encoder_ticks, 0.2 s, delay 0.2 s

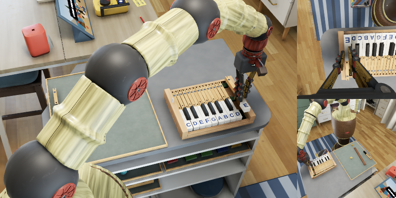R joints 42 59 19 49 -5 56 -56, 589 -524 813, -9 -1 -100, -29 96 1, 12. Torso joints 252. Base. Camera -278 -196 1754, 66 1 -75, 2 -100 1
2524,2723,2260,2604,1996,2686,1407,12,252,0,0,2048

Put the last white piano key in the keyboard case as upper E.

2524,2734,2261,2599,1995,2678,1408,0,252,0,0,2048
